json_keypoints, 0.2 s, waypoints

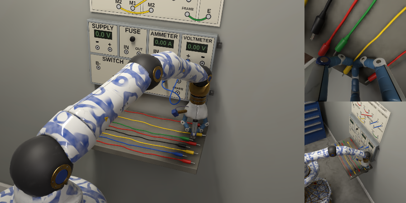R 662 -208 818, 1 1 -100, 98 18 1, 2, tips 0 -14 131, 1 1 131, -10 6 130. Base. Camera -290 -312 1456, 85 25 -47, 30 -95 5
{"arm": {"points": [660.9, -208.5, 937.7, 651.3, -209.5, 817.6, 673.0, -205.7, 817.8], "thumb": [0.0, -14.0, 130.9], "index": [1.4, 1.1, 130.9], "middle": [-9.6, 5.8, 130.2]}, "base": [0.0, 0.0, 0.000]}

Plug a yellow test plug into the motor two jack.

{"arm": {"points": [656.9, -208.4, 943.5, 648.9, -209.4, 823.4, 668.7, -205.8, 823.7], "thumb": [0.0, -9.2, 128.8], "index": [-5.6, -2.9, 125.8], "middle": [-5.9, 3.7, 127.6]}}
